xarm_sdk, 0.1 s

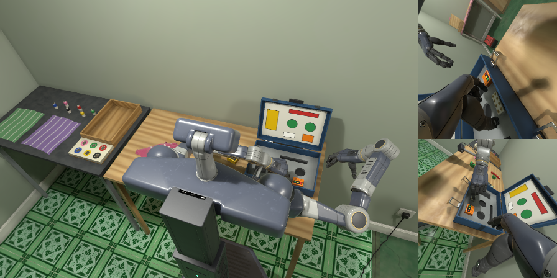R 450 -448 153, 0 0 -100, 28 96 0, 96, tips 15 -12 123, 21 106 124, 4 106 125, -13 107 122, -28 104 102. L 412 -185 60, 40 1 -92, -3 100 0, 44, tips 15 -6 124, 15 -87 125, 6 -44 74, -10 -40 66, -21 -39 60. Base. Camera -428 -274 1250, 59 32 -74, 37 -92 -10
right.set_servo_cartesian([449.8, -448.3, 153.4, -179.9, 0.1, 163.9])
right.set_gripper_position(850)
right.move_thumb(15.0, -12.1, 123.1)
right.move_index(21.1, 105.7, 124.2)
right.move_middle(4.0, 106.3, 125.3)
right.move_ring(-12.5, 106.7, 121.6)
right.move_little(-28.1, 104.4, 102.2)
left.set_servo_cartesian([412.1, -185.3, 59.9, 179.7, 23.4, -178.5])
left.set_gripper_position(390)
left.move_thumb(14.9, -6.2, 124.1)
left.move_index(14.8, -87.0, 125.4)
left.move_middle(6.3, -43.5, 73.9)
left.move_ring(-9.6, -40.3, 65.8)
left.move_little(-21.1, -39.2, 59.8)
base.move(0.0, 0.0, 0.0)

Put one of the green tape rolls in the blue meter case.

right.set_servo_cartesian([449.8, -448.2, 153.4, -179.9, 0.1, 163.9])
right.move_thumb(14.9, -12.0, 123.1)
left.set_servo_cartesian([412.1, -185.2, 61.8, 179.7, 23.4, -178.5])
left.set_gripper_position(394)
left.move_thumb(14.4, -6.1, 124.1)
left.move_index(14.8, -87.5, 125.4)
left.move_middle(6.3, -43.4, 73.8)
left.move_ring(-9.7, -40.1, 65.3)
left.move_little(-20.8, -39.2, 59.9)
base.move(0.1, -0.1, 0.0)
